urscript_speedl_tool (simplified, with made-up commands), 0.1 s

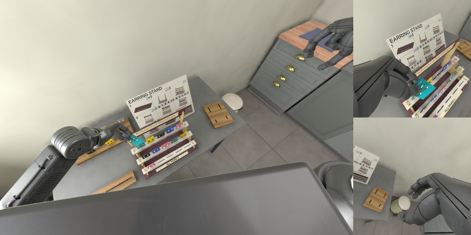R 352 205 293, 0 100 0, -14 0 99, 36, tips 13 15 104, 20 63 105, 5 63 105, -9 34 56, -18 32 50. L -192 499 203, 58 81 -10, 18 -24 -95, 0, tips 13 -32 104, 19 -44 105, 5 -42 105, -8 -35 49, -18 -35 44. Base. Camera 1576, 0 86 51, 100 0 0

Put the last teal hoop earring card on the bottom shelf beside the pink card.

right: speedl(in_tool([0.000, 0.000, 0.000, 0.00, 0.00, 0.00]), a=5)
right: rq_move(141)
right: set_thumb([0.000, 0.000, 0.000])
right: set_index([0.000, 0.000, 0.000])
right: set_middle([0.000, 0.000, 0.000])
right: set_ring([0.000, 0.000, 0.000])
right: set_little([0.000, 0.000, 0.000])
left: speedl(in_tool([0.024, 0.033, 0.215, 0.37, -0.40, -0.28]), a=5)
left: rq_move(255)
left: set_thumb([0.000, 0.000, 0.000])
left: set_index([0.000, 0.000, 0.000])
left: set_middle([0.000, 0.000, 0.000])
left: set_ring([0.000, 0.000, 0.000])
left: set_little([0.000, 0.000, 0.000])
set_base([0.000, 0.000, 0.00])
